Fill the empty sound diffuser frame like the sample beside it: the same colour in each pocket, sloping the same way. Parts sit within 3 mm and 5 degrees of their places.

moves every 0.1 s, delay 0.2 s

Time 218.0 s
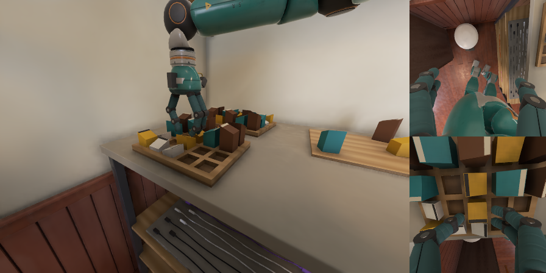C520 R485522338500600500582500443046t500468646i512531647m488531647e559455328 L439477254500600500571500570126t500575645i512426647m488426647e376432216 E474520

R560486499
R563493499e558490479 Le500500499
R564498499
R563499499500501500500
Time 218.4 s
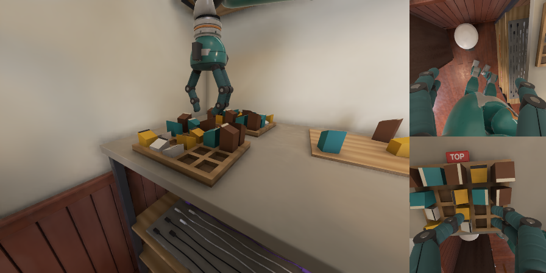C520 R502511338500600500581501442046t500468646i512531647m488531647e576449324 L439477254500600500571500570126t500575645i512426647m488426647e376432216 E474520

R564499499
R564501499499501499500
R563500499
R563500499500501499500
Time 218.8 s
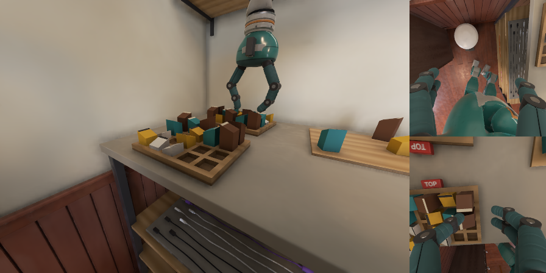C520 R529509338499600500581501441046t500468646i512531647m488531647e600445311 L439477254500600500571500570126t500575645i512426647m488426647e376432216 E474520

R564500499
R564500499
R564500499500501500500
R563500499e519495460
